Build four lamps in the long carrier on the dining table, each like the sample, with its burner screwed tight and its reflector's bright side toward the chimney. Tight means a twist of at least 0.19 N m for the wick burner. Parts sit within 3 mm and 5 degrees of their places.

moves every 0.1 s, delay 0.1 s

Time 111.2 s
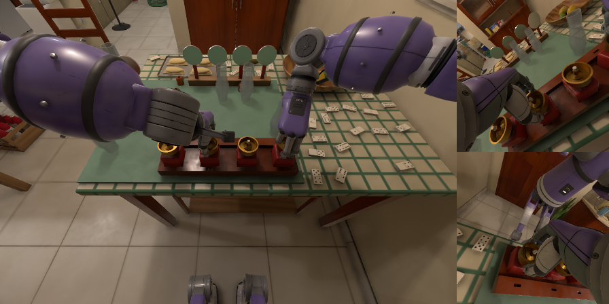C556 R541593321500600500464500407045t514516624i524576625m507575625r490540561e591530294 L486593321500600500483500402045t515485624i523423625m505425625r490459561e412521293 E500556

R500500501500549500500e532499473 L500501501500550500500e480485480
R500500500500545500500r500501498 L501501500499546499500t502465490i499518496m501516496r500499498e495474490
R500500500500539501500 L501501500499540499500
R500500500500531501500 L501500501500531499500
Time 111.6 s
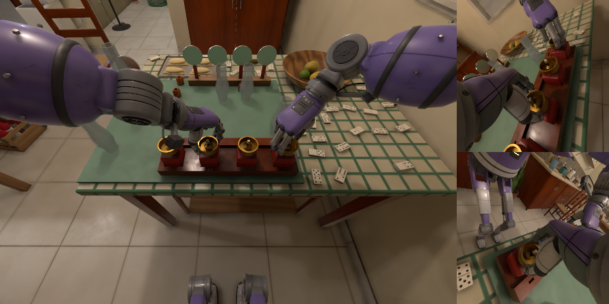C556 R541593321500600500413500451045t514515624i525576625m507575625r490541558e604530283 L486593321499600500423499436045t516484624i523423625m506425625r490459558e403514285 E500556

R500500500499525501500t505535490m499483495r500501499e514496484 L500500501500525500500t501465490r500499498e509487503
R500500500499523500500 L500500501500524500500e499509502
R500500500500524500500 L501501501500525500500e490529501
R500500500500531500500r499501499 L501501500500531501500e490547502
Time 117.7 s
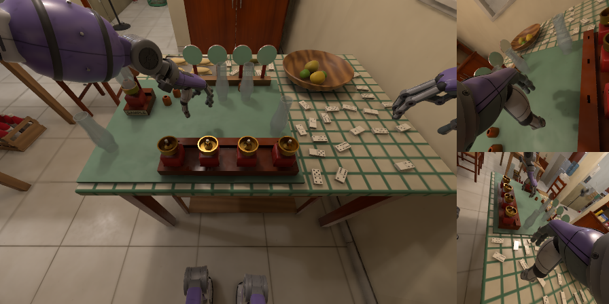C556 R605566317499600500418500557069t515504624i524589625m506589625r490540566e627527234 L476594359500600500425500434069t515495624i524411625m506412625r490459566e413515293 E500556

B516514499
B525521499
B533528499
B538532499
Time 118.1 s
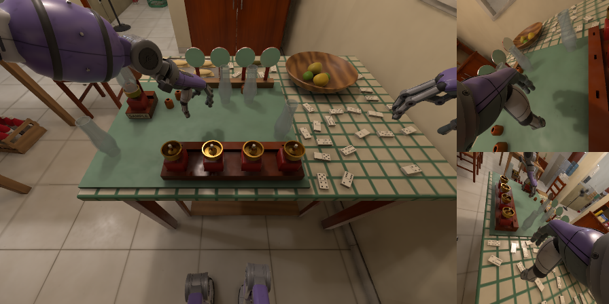C556 R605566318499600500418499557069t515504624i524589625m506589625r490540566e627527234 L475594359500600500425500434069t515495624i524411625m506412625r490459566e413515293 E500556

B540533498
B540533498
B537531498
B531526499
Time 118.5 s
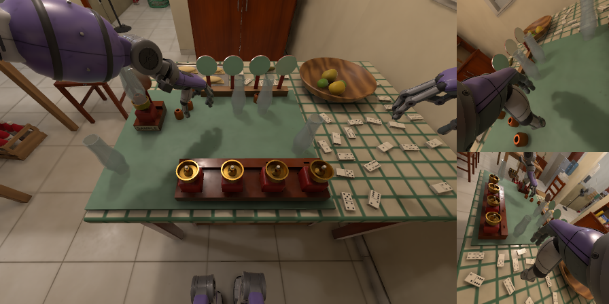C556 R605566317499600500418500557069t515504624i524589625m506589625r490540566e627527234 L475594359500600500425500434069t515495624i524411625m506412625r490459566e413515293 E500556

B524521499
B516514500
hold
hold
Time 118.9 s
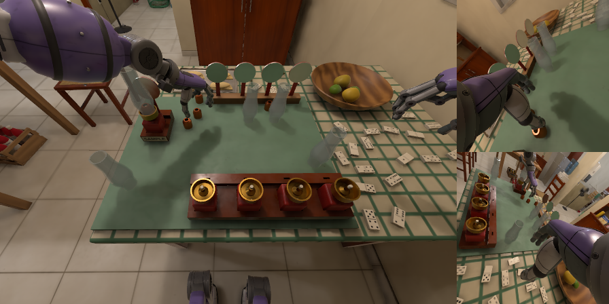C556 R605566317499600499418500557069t515504624i524589625m506589625r490540566e628527233 L476595359500600500425500434069t515495624i524411625m506412625r490459566e413515292 E500556

hold
hold
hold
hold
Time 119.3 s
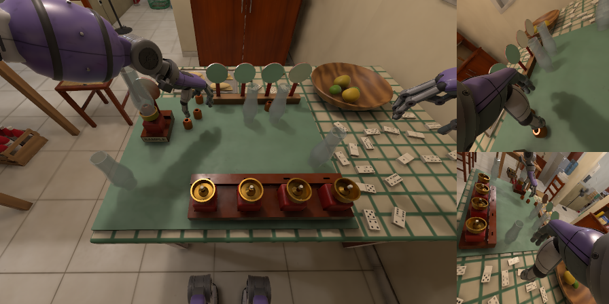C556 R605566318499600500418500557069t515504624i524589625m506589625r490540566e627527234 L475594359500600500425500434069t515495624i524411625m506412625r490459566e413515293 E500556

hold
hold
L499500502500496500500t500497500i500501500m500502500e499499499
L498501505500490500500t500492500i500504500m500504500r500500499e502498501
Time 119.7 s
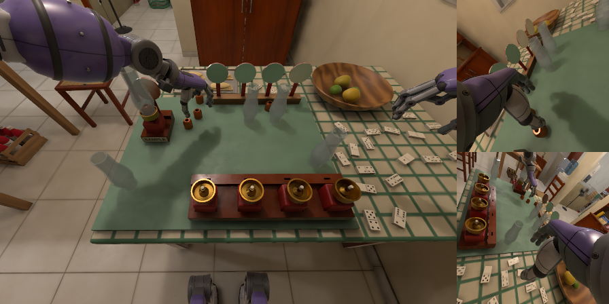C556 R605566317499600500418500557069t515504624i524589625m506589625r490540566e627527234 L475594359500600500425500434069t515495624i524411625m506412625r490459566e413515293 E500556

L497502509500481500500t500497500i500502500m500502500r500501500e505495502
L496503513500474500500t500502500i500499500m500499500e506498503
L495503517500467500500i500498500r500500501e504508504
Re500501501 L493504520500461500500i500499500e507517506
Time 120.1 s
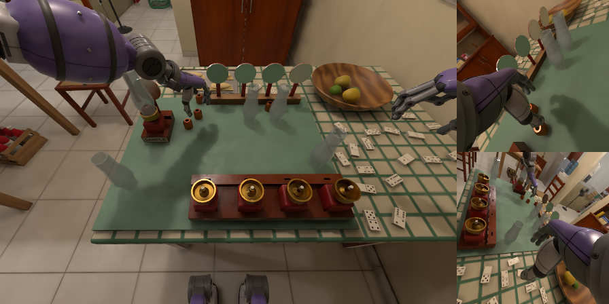C556 R605567318499600500418500557069t515504624i524589625m506589625r490540566e627527234 L474595362500600500443500418062t515491624i524413625m506414625r490460566e415515293 E500556

L492503522501458500500
L492504523501455500500
L494510520501461500500
L496517515500471501500
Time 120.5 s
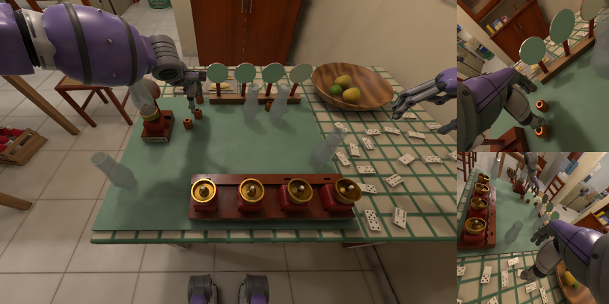C556 R605566317499600500418500557069t515504624i524589625m506589625r490540566e627527234 L471597371500600500499500400066t515494624i524412625m506413625r490460566e420520297 E500556

L497519508500482501500
L499517503e511508504
L499511500e505503502
L500504500
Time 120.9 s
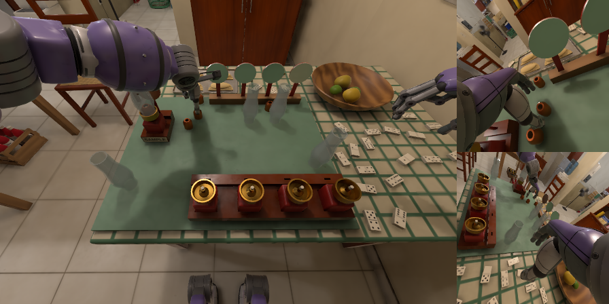C556 R605566317499600500418500557069t515504624i524589625m506589625r490540566e627527234 L470604375500600500527500404066t515494624i524412625m506413625r490460566e428525301 E500556

hold
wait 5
L500500499
hold
L500500500
